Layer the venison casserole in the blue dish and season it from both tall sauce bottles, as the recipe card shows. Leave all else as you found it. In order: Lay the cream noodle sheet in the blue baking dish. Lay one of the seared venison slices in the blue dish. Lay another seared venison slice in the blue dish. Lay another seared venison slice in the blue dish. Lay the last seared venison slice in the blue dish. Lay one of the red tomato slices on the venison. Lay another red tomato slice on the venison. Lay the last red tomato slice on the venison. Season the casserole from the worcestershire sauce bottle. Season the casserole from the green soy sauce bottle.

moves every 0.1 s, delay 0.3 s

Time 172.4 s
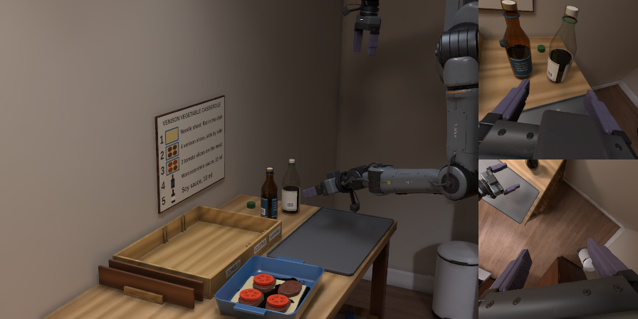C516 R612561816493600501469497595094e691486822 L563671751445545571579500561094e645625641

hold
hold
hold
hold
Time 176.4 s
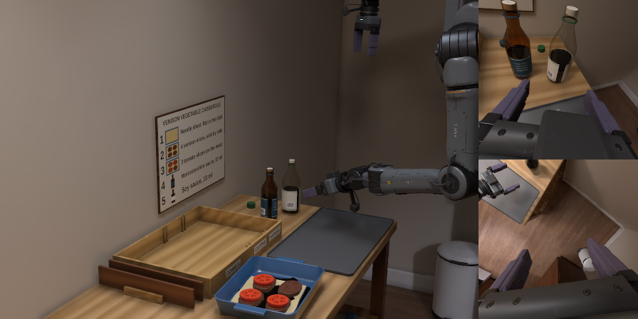C516 R612561816493600501469497595094e691486822 L563671751445545571579500561094e645625641

hold
hold
hold
hold
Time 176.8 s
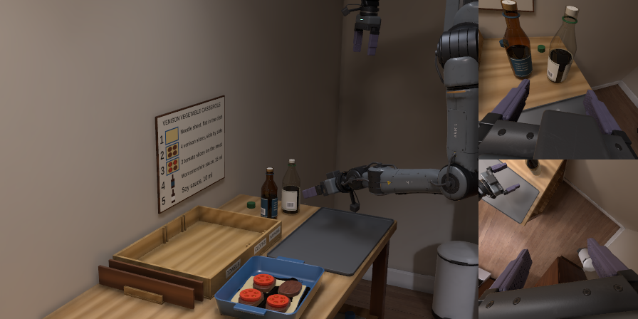C516 R612561816493600501469497595094e691486822 L563671751445545571579500561094e645625641

done
